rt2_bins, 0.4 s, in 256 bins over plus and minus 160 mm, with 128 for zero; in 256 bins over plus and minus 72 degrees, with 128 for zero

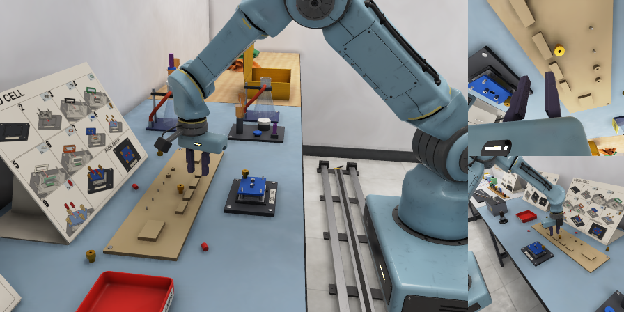R 588 -34 71, 1 0 -100, 96 -27 1, 25. Base. Camera 382 765 459, 13 -91 -40, -99 -14 1

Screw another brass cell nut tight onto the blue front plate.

0 154 137 115 128 128 189 167 128 128 128
